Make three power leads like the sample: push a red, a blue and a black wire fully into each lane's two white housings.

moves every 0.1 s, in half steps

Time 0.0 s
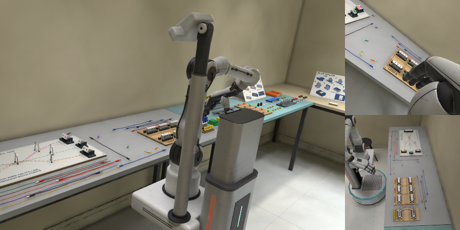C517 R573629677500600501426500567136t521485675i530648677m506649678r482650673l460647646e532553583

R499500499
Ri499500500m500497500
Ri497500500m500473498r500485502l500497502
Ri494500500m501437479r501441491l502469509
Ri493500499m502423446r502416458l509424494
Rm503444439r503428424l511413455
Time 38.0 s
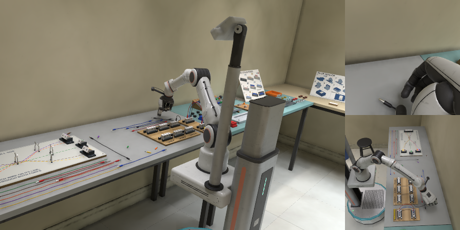C517 R498683829483598501505500600006t524547655i525587657m509561605r486557594l470555585e547583705

hold
R500500497
R497506497500502500500
R492512497
R484524499499504499500
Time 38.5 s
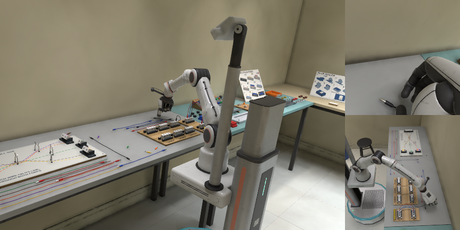C517 R497684829482598501506500600006t524547655i525587657m509561605r486557594l470555585e547584706

R480528500499506499500
R483530500500506500500
R490522499
R494514497
R497506497
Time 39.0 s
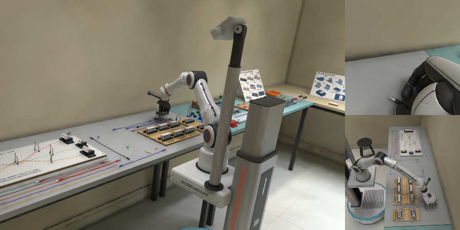C517 R494691830483598501510501600006t524547654i525587656m509561605r486557594l470555585e544588708

hold
R501504499
Rt501499501
Ri499500501
Rt501502501i500497501
R500502497t500504501i500496501
Rt500504500i500495500
Rt500504500i501495500
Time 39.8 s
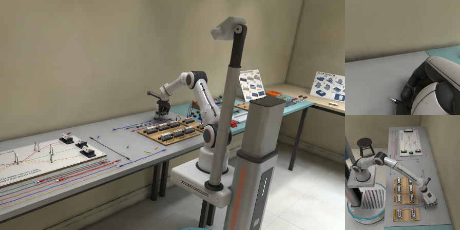C517 R493691830483598501510500600001t524550655i525583657m509561605r486557594l470555585e543588708

Rt500503500i501495500
Ri501495500
Rt500503500i500495500
Rt500503500i500495500
R501500499t500501499i500498499
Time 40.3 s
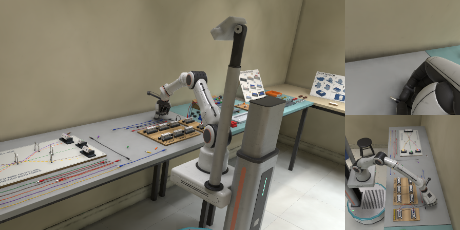C517 R493691830483598501510500600000t525554654i526577657m509561605r486557594l470555585e543588708

R501494499t500502498i500498498m500500498r500500497l500501498
R501484496t501504498i501496498m500500497r500500496l500501497
R500468497t500504499m500500496l500501497
R501464499m500500496r500501497l501500497
R501478499t500505498i500496498m500500496r500501496l501501497
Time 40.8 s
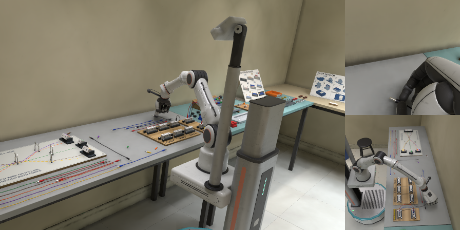C517 R493686830483598501510500600000t525554654i527576657m509562601r486557590l470556581e544586707

R501492499i501495498m500500496r500500496l501501497
Rt501506498i501494497m500500496r500501496l501501497
Rm500500496r500501496l500501497
R501494496m500500496r500501496l500501497
R504484493500500497500m500500496r499501496l500501497
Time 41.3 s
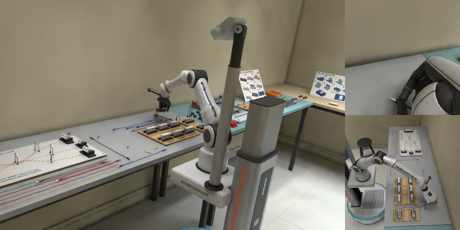C517 R493685830483598501510501600000t525554655i527576657m509562594r486558584l470558576e544586706

R510468487501498493500
R516448482501492484500m500501497r499501497l500501497
R520434475499486476500
R520426472499484470500t501506497m500502498r500502498
R521428467500482466500t501508496i501493496
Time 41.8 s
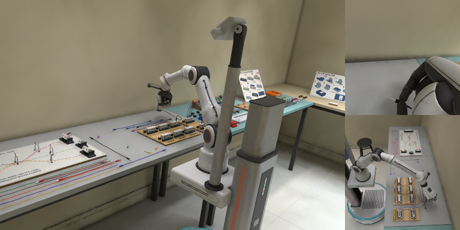C517 R498672824499600501501499600000t525554655i527576657m509563590r486560580l469560572e545579700

R525436460501482465500t501509495i501491495
R528450452501482465500t501510495i502490494
R531464441501482465500t501511495i502489494
R537472432503482463500t502512494i503488493
R538476428506482463500
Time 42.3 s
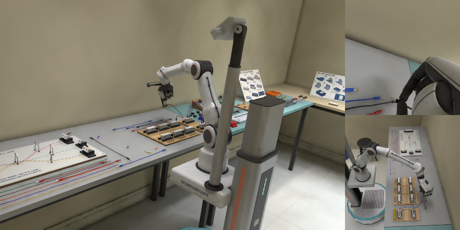C517 R508660811530595506485499599000t525555655i527576657m509564589r486561579l469560572e547569688

R539476426507482465500i502488493
R538478425507482465500
R539480426507484465500
R539480426507484465500
R539480426508482466500
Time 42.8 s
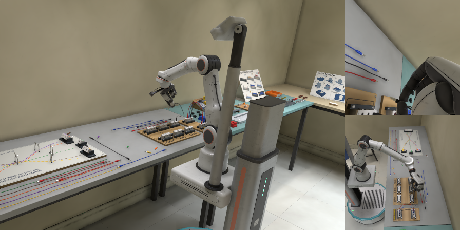C517 R520653793555581521468498595000t525555655i526576657m509564589r486561579l469560572e552559671

R541480428508482466500
R542484429510484467500
R547490436513484467500
R554500446513484467500
R564514462514484469500
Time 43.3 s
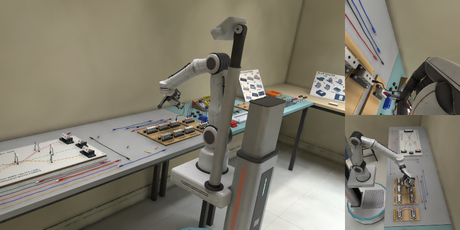C517 R532648776571558540452499588000t525555655i526576657m509564589r486561579l469560572e561554655

R572528479516486470500
R578536487516486473500
R571542491511488477500
R557548494507492484500
R538552499
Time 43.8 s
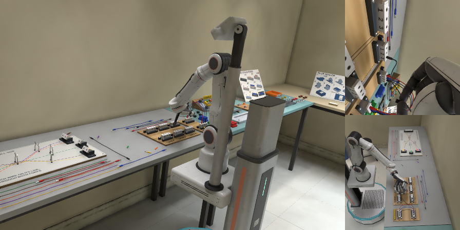C517 R550657774575537554442500581000t525555655i526576657m509564589r486561579l469560572e563554655

R523552503
R510550504t501511495i502489494
R504538504t501510495i502491494m500500499
R501524501t501506497i501494497r500501499
hold
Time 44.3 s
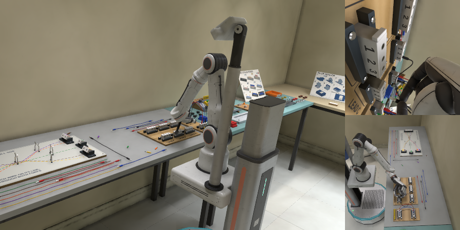C517 R553668775576536554442500581000t524555655i526576657m509564589r486561579l469560572e558556664

R501502499t501505497i501495497
hold
hold
hold
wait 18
R503506500
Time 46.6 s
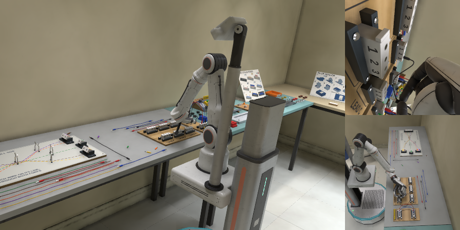C517 R553669775576536554442500581000t525554654i526576657m509564588r486561579l469560572e557556664

R503514500
R501514501
R500508500
R501506499
R501506499
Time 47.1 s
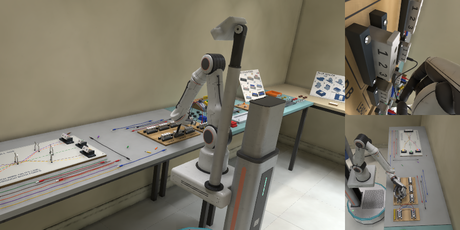C517 R554672775576536554442500581000t525554654i526576657m509564588r486561579l469560572e556557667

hold
hold
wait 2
R500502497t501509496i502492495m500500501r499500501l500500501
R497506494t501511495i502490494
R497512494
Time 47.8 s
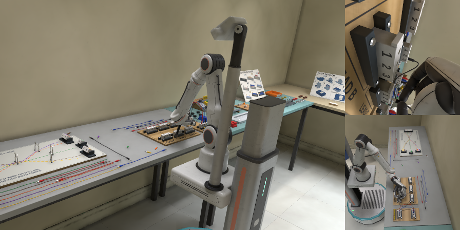C517 R553673774576536554442500581000t524554654i527576657m509564589r485561580l468560573e555557667

R499514496t502513493i503487492l501500500
R501512496t503516492i503485491r500500499
R501508496t503518490i503483489
R503508494t504520489i500480487
R504508496t505522488i502477485
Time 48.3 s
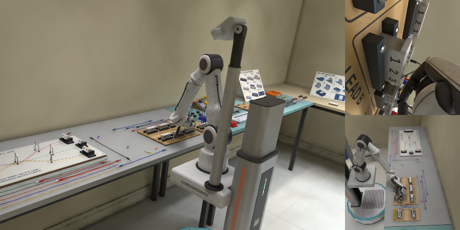C517 R553675774576536554442500581000t522555654i526576657m509564589r485561580l469560572e554558669

R503508497500500500500t506523487i505477484
R503514497
R504516496
R503518494
hold
